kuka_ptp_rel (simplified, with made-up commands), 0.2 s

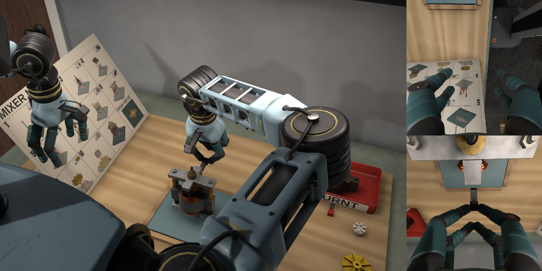R joints 97 25 -105 86 -94 73 156, 555 -85 138, 21 -1 -98, 6 100 0, 9, tips 18 -12 130, 19 13 130, -19 5 130, -19 -6 130. L joints 103 59 -94 124 -81 92 -119, 391 194 215, 1 -1 -100, -100 6 -1, 74, tips 18 45 131, 19 -45 131, -19 -45 131, -19 45 131. Torso joints 755. Base. Camera -116 -324 780, 72 27 -64, 34 -94 -1

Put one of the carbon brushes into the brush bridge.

R: PTP_REL {A1 -0.03, A2 0.30, A3 -0.06, A4 0.18, A5 -0.07, A6 -0.09, A7 -0.11}
R: GRIP(0.0)
L: GRIP(74.6)
